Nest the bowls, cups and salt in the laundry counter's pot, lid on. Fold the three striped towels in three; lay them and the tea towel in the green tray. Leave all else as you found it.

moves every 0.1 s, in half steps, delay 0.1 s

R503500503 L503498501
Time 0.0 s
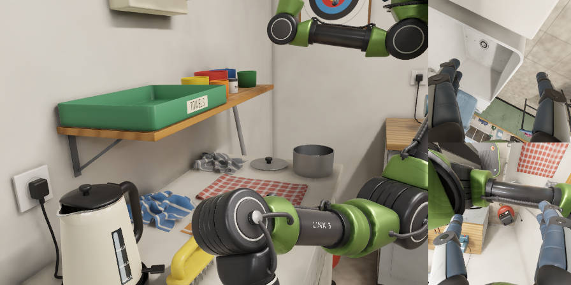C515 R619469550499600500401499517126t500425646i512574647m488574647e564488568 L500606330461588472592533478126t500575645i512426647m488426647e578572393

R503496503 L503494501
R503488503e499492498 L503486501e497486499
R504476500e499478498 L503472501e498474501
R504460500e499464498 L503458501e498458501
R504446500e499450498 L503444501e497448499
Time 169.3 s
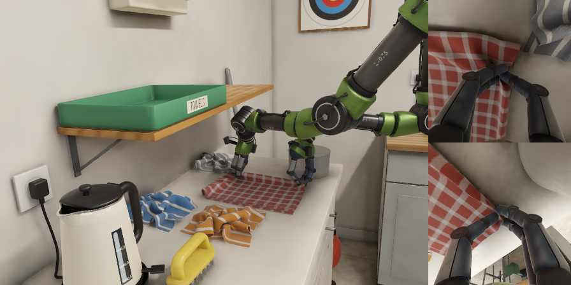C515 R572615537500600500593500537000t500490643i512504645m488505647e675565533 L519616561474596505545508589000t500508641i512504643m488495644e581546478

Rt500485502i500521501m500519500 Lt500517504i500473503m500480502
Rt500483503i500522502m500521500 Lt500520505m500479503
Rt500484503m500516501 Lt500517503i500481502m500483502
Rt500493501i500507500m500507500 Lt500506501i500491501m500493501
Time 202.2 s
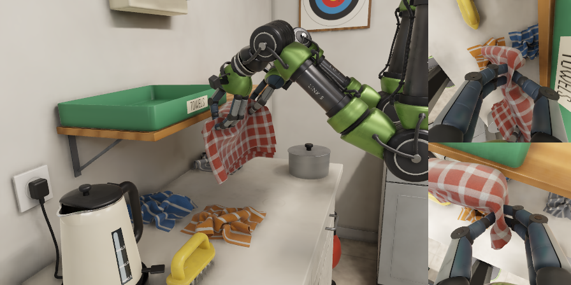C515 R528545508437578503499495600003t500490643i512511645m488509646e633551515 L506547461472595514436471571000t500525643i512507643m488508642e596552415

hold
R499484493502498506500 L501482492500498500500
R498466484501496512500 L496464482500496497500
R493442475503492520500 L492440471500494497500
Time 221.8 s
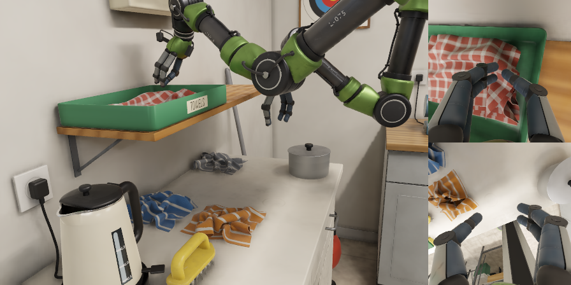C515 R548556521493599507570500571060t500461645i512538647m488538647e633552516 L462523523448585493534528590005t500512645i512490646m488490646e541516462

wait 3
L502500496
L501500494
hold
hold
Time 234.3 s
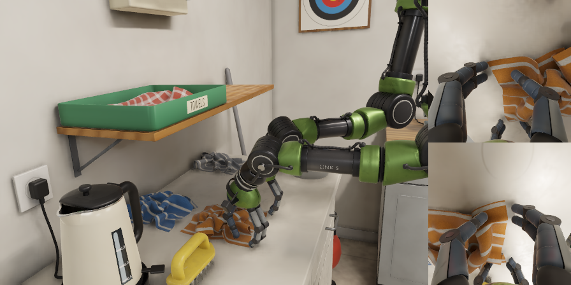C515 R532615489502600499595498468041t500470645i512528646m488528646e630551508 L517617453501600499424501565039t500528645i512472646m488472646e609552409

R512512496t500501500
R506516498
R503514500 Lt500501500
hold
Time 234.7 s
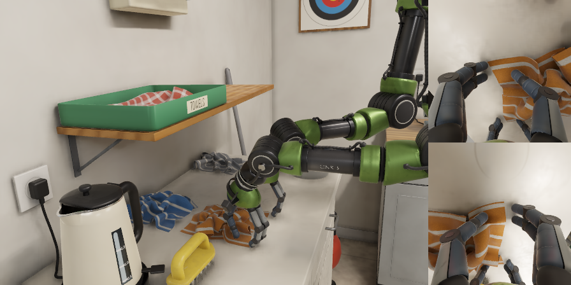C515 R533616488502600499595498468040t500471645i512528646m488528646e631551509 L517617453501600499424501565040t500529646i512472646m488472646e609552409

hold
hold
R506506501500500497500t500503500i500496500m500496500 L503502500498500497500t500497500i500503500m500503500
R506504501498500494500t500504500 L504502499496500495500t500495500i500504500m500504500
R507504499i500495500m500495500 Lm500504500
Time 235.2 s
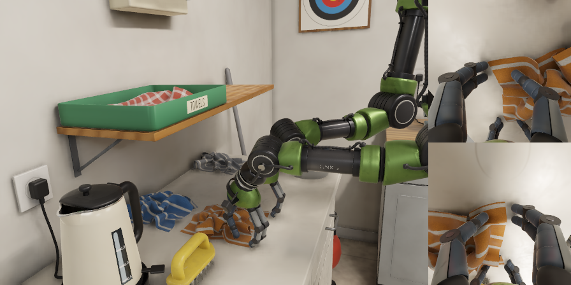C515 R533616488502600499595498468036t500473645i512526646m488526646e631551509 L517617453502600499424502565037t500528645i512474646m488474646e608552409

R507504499497500492500t500504500i500496500m500496500 L505504496496500495500t500495500i500504500m500504500
R507506499499500493500t500504500i500496500m500496500 L505504496496500495500t500495500i500504500m500504500
R507506499499500493500i500496500m500496500 L508504497495500494500t500495500m500504500
R507506499499500493500t500503500i500496500m500496500 L508504497495500494500t500495500i500504500m500504500
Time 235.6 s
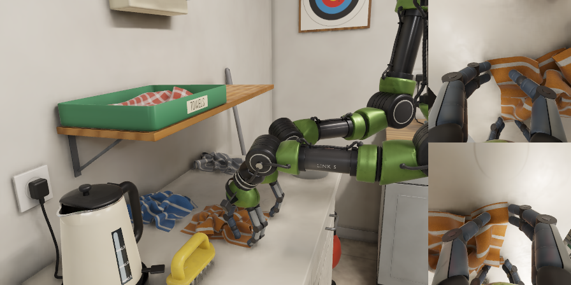C515 R533616488504600498595495468029t500476645i512522646m488522646e630551508 L517617453503600498424504565029t500524645i512478646m488478646e608552410

R507506499498500491500t500503501i500496500m500496500 L508504497494500492500t500495500i500504500m500504500
R507506499498500491500t500503501i500496500m500496500 Lt500496500m500504500
R507508499498500491500t500503501i500496500m500496500 L506506498495500494500t500496500i500504500m500504500
Rt500503500i500496500m500496500 Lt500496500i500504500m500504500
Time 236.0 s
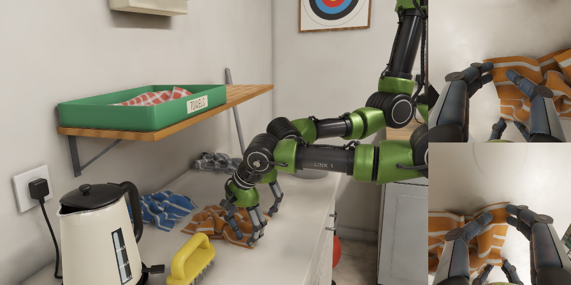C515 R534616488507600497594492468021t500479645i512517646m488518646e629551508 L517617453506600495424508565020t500519645i512482646m488482646e606552410

R510508500498500494500t500504500i500496500m500496500 L506506495496500495500m500504500
Ri500496500m500496500 Lt500497501i500504501m500504501
Rt500503501i500496500m500496500 Lt500497501i500504501m500504501
Rt500502501i500496500m500496500 Lt500497501i500504500m500505500
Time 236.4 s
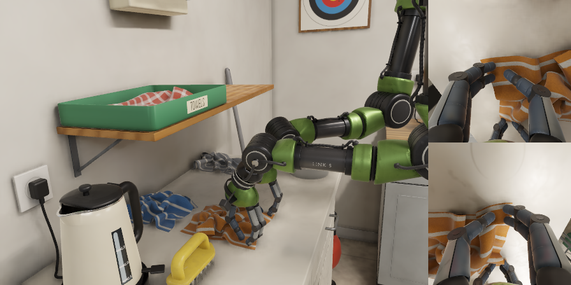C515 R534616488509600497594490468011t500485644i512513646m488513646e628551508 L517617452507600494424509565011t500515645i512486647m488487647e606552410

Rt500502501i500496500m500496500 Lt500496501i500506500m500506500
Rt500502501i500495500m500495500 Lt500496501i500506500m500506500
Rt500502501i500495500m500495500 Lt500496500i500505500m500506500
Rt500502501i500495500m500495500 L506506498t500495500i500506500m500506500
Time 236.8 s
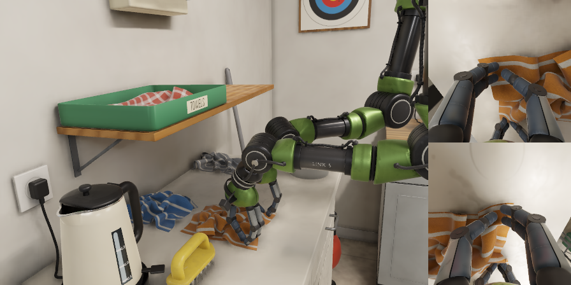C515 R534616488509599496594490468002t500488644i512508647m488508647e628551508 L517617452507600494424510565000t500510645i512492647m488493647e606552411

Rt500503501i500495500m500495500 Lt500495500i500506499m500506499
Rt500503501i500495500m500495500 Li500506499m500506499
Rt500499501i500495500m500494500 Lt500499500i500503500m500503499
Rt500505498i500495498m500494497 Lt500490495i500509496m500510496
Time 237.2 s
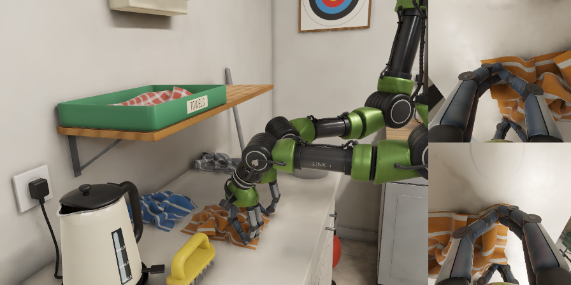C515 R534616488509599496594490468000t500490646i512505648m488506648e628551508 L517617452508600494424510565000t500507646i512497647m488496647e606552411

Rt500516492i500486493m500485493 Lt500479488i500517491m500518490
Rt500526485i500479487m500479487 Lt500472482i500522487m500524486
Rt500528483i500478487m500478487
Lm500520488
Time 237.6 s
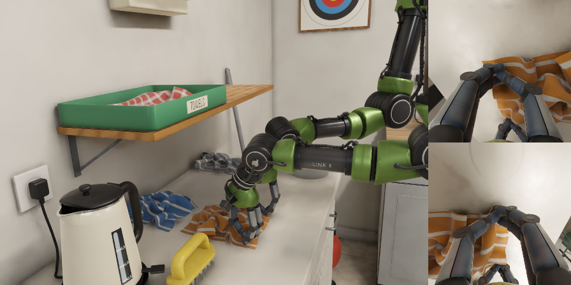C515 R534616488510599496594490468000t500492644i512502646m488501646e628551508 L518617452508599493424510565000t500501642i512500645m488501645e606552410

Rt500525485 Lt500480486
hold
hold
hold
hold
Lt500480487
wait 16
R510506500 L506502495
R516506498 L514502492
R526506495 L522502485
R535506493 L528500481i500517490
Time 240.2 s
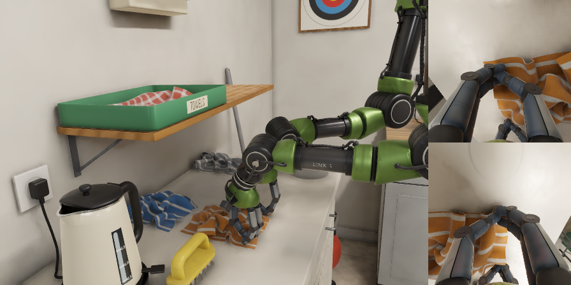C515 R535616488510599496594490468000t500493643i512502646m488501645e629551508 L518617452508599493424510565000t500500642i512502644m488502644e606552410

R541504491 L533500477
R544504491 L533500477
R538504493 L530500479
R529504495 L522500483
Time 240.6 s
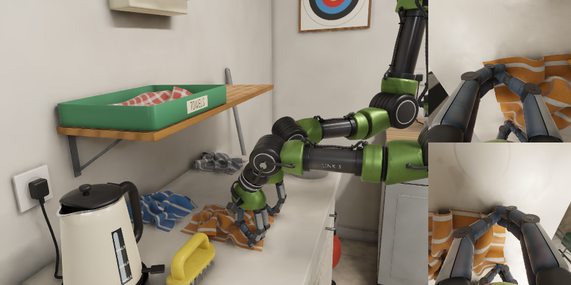C515 R540616486510599496594490468000t500493643i512502646m488501645e633551509 L522617448508599494424510565000t500500642i512502644m488502644e611551409

R520504497
hold
hold
L504500499
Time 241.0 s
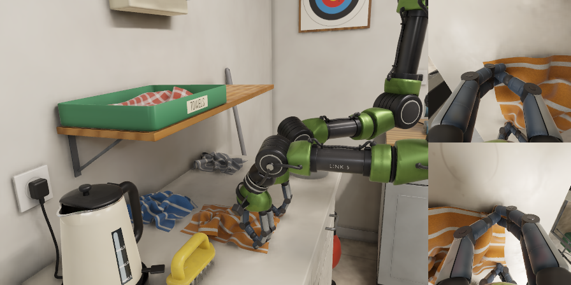C515 R543616485510599496594490468000t500493643i512502646m488501645e636552510 L524617446508599493424510565000t500500642i512502644m488502644e613551408

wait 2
R504504499500500500500
R504500499502502503500 L503496500502500503500
R504492499503506508500 L503490500505500506500
R503484500504510512500 L502482499509500511500
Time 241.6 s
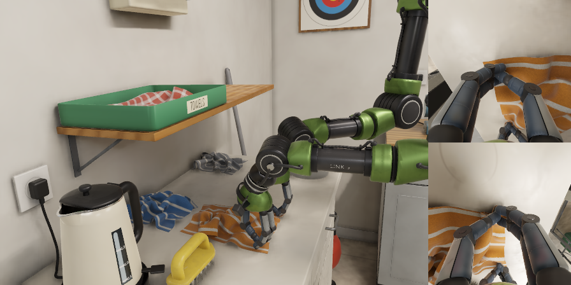C515 R543616485509600497594490468000t500494643i512501646m488501645e636552510 L525617446508600494424510565000t500500642i512502644m488502644e614551408

R501480502504512515500 L500476500510500513500
R501482502504510512500i500483490 L500480500
L501486502505500506500
Lt500491495i500507496m500507496
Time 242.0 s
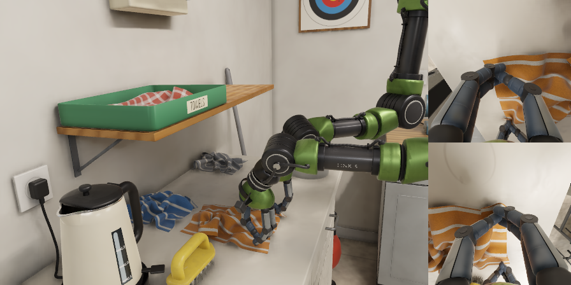C515 R543614485503600499593497463000t500496642i512498644m488502646e638552510 L525615446503600498424503565000t500500642i512502644m488502644e617550407

R500496500 Lt500495497i500503498m500503498
Lt500498499i500500499m500500499
Lt500501500i500499500m500499500
Lt500504501i500497501m500497501
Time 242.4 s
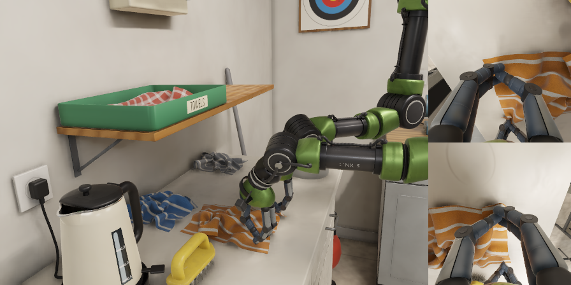C515 R543613485502600499592498461000t500496642i512498644m488502646e639552510 L524614446501600499424502565000t500501642i512499645m488499645e618550407

Lt500504501
R498496501t500518489i500487492m500483490 L500496503t500506501i500495501m500495501
R491492505t500502498i500504499m500499497 L493492508t500515502i500485502m500485502
R485490507t500482502i500519501m500519500 L486490511t500525503i500476502m500476502
R484490505t500477504i500525502m500525501 L486488511t500526502i500474501m500474501
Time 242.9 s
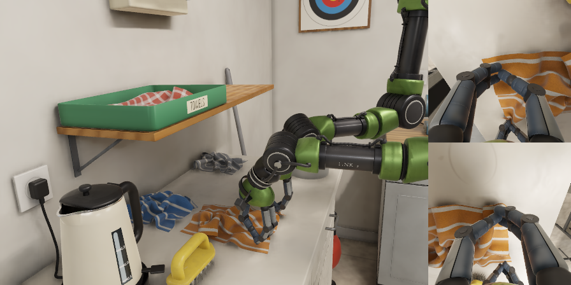C515 R542613486502600499592498461000t500495642i512501645m488504646e638552510 L524613447501600499424502565001t500510643i512491646m488491647e618550407

R488492504t500474503i500521502m500525501 L489492509t500517501i500482500m500482500
Rt500486502i500517502m500515501 Lt500508500i500491500m500491500
Rm500506500 Lt500502500i500497500
Rm500501500
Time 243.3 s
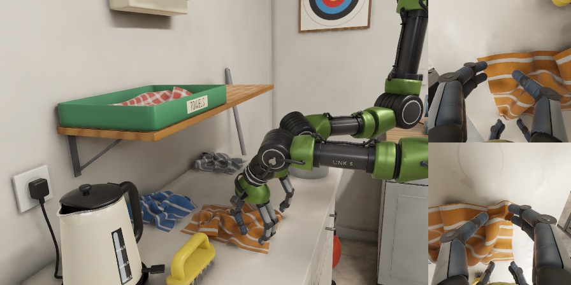C515 R540612486502600499592498462038t500471645i512524647m488528646e636552510 L522612448502600499424502565043t500531645i512471647m488471647e615550407

Li500501500m500501500
Rt500501500 Lt500499500
hold
Lt500498500m500501499
hold
R506500498t500505499i500495499m500495500 Li500503499m500503499
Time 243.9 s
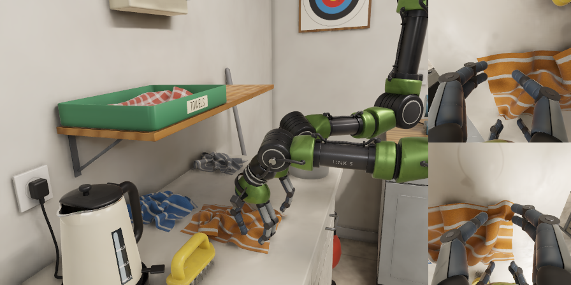C515 R540611486502600499592498462040t500471646i512528647m488528646e636552510 L522612448501600499424502565041t500530645i512471647m488472647e615550407

R511500494501504502500 L507500499t500492498i500508498m500508498
R516504488501506504500t500504500i500496500 L509504498500498500500t500498500i500503499m500502500
R522506483501508504500t500506499i500495499m500496499 L513508497500496500500t500490497i500508498m500507498
R525510480501510504500t500501500i500499500m500499500 L515512496500494500500t500502501i500498501m500497501
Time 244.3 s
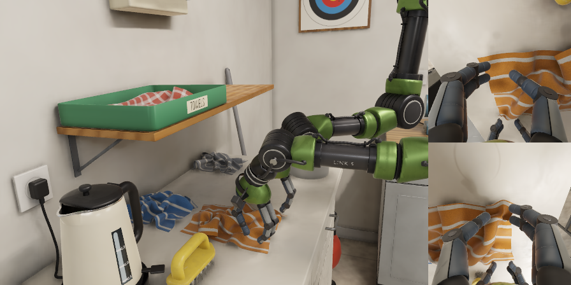C515 R541612485501600500591499459030t500476645i512523647m488523646e637552510 L523613448502600499424502564031t500525644i512477646m488476646e616550407

R524514481501510504500 L515514496
R517518486 L510516497500496500500t500505502
R511520491501504502500 L506518498
R508520497 L504518499
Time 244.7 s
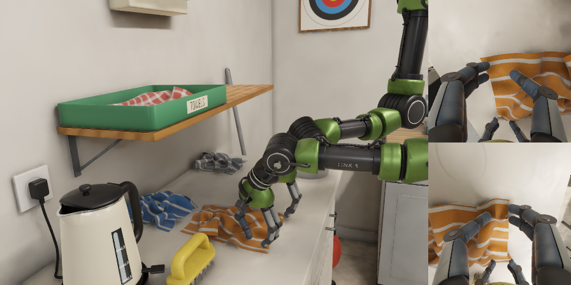C515 R544614483499600500590501456029t500476645i512522646m488523646e639552510 L524615448502600499422502563035t500526645i512475647m488474646e617550406

R504518499 L503516500
R503512500 L503510500
hold
Rt500499501 L503506500
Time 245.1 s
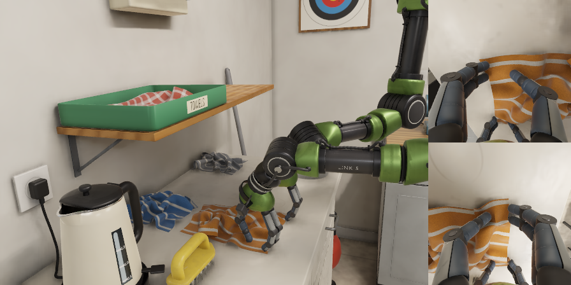C515 R544616482499600501589502455029t500477645i512522646m488523646e639552510 L524617448501600499422501562035t500526645i512474647m488474646e617550406

hold
Lt500501501i500499500
Rt500499501
Lt500502501
Rt500504500i500496500m500496500 Lt500496500i500505500m500505500
hold
Rt500505500i500496500m500496500 L503506500499500498500t500496500
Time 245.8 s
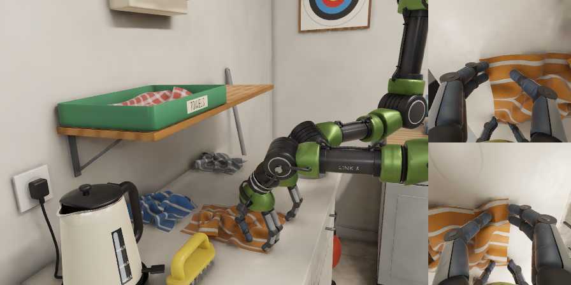C515 R544616482498600501589502455028t500477645i512522646m488523646e639552510 L524617448501600499422501562034t500526645i512474646m488474646e617550406

Rt500504500i500496500m500496500 Lt500496500i500505500m500505500
Rt500504500i500496500m500496500 Lt500496500i500505500m500505500
Rt500504500i500496500m500496500 Lt500496500
Rt500504500i500496500m500496500 L503504498498500497500t500496500i500504500m500505500
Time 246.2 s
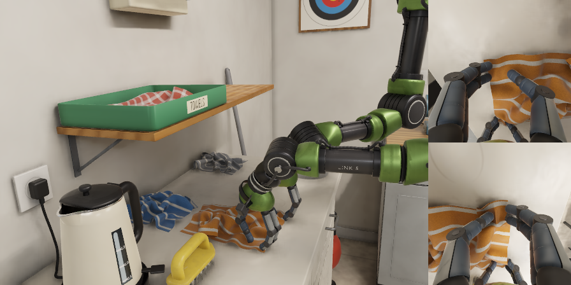C515 R544616482498600501589502455017t500482645i512516646m488517646e639552510 L524617448501600499422501562023t500521645i512481646m488481646e617550406

Rt500504500i500496500m500496500 Li500504500m500504500
Ri500496500m500496500 Lt500497500i500504500m500505500
Rt500503500i500496500m500496500 Lt500497500i500504500m500505500
Rt500503501i500496500m500496500 Lt500497501i500504500m500505500
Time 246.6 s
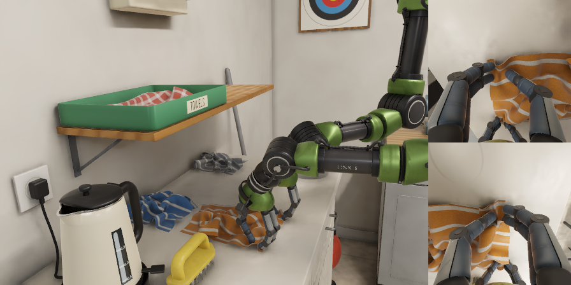C515 R544616482498600501589502455009t500486645i512512646m488513646e639552510 L524617448502600499422502562015t500518645i512485646m488485646e617550407

Rt500503501i500496500m500495500 Lt500497501i500504500m500505500
Rt500503501i500496500m500495500 Lt500497501i500505500m500505500
Rt500504500i500495500m500495500 L504506499t500496500i500505500m500505500
Rt500505500i500495500m500495500 Lt500495500i500505500m500505500
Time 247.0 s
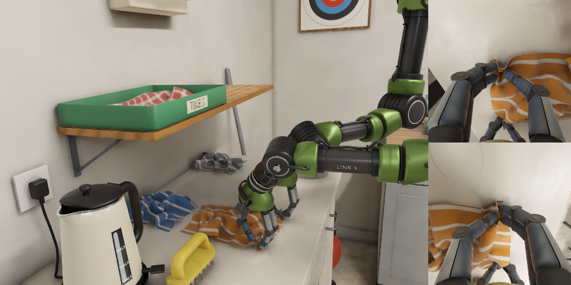C515 R544616482498600501589502455003t500489645i512508646m488509647e639552510 L524617448502600499422502562008t500515645i512489647m488490647e617550407

Rt500505500i500495500m500495500 Lt500495500i500505500m500505500
Rt500499500i500495500m500495500 Lt500496500i500505500m500505500
Rt500501499i500498499m500498499 Lt500495500i500505500m500505500
Rt500512494i500490495m500490495 Lt500501500i500506500m500506500
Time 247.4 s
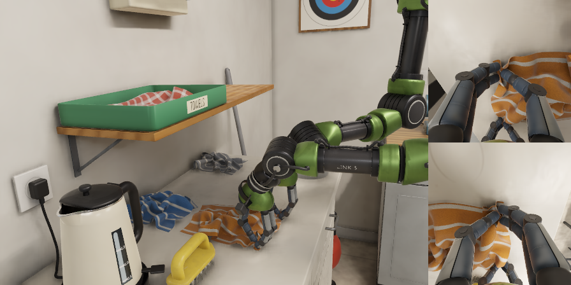C515 R544616482498600501589502455000t500490646i512505648m488505648e639552510 L524617448502600498422502562000t500511646i512493647m488495647e617550407

Rt500523488i500483490m500483490 Li500506500
Rt500530482i500477487m500478487 Lt500488495i500509496m500510495
Lt500477488i500516491m500517490
Ri500478488 Lt500469482i500522487m500522486
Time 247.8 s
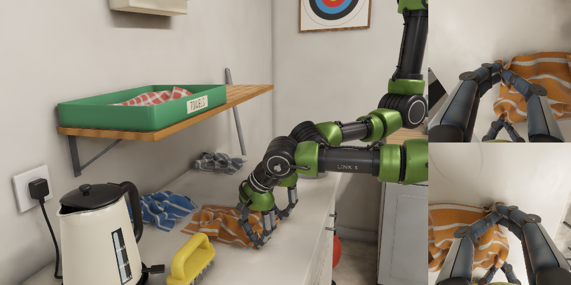C515 R544616482498600501589502455000t500493644i512503646m488503646e639552510 L524617448502600498422503562000t500511646i512497647m488498647e617550406

Rt500527483
Li500520488
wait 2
R501498502 L503496498
R501490502 L503488498500500500500
